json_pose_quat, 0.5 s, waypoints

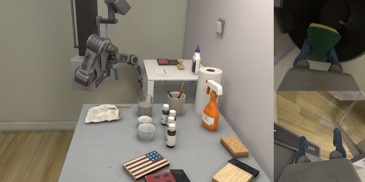R 173 -54 805, 0 0 -100, 82 -57 0, 72. L 377 477 375, 30 8 -95, -94 16 -29, 42. Base. Camera 598 -1579 1381, -15 91 -40, 98 18 2
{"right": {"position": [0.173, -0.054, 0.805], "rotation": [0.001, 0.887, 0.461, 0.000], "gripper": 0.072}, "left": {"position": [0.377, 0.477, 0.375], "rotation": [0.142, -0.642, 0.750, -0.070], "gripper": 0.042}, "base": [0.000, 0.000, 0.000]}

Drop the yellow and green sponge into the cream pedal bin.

{"right": {"rotation": [0.000, 0.887, 0.461, 0.000]}, "left": {"position": [0.378, 0.475, 0.347], "rotation": [0.151, -0.631, 0.757, -0.079], "gripper": 0.072}}
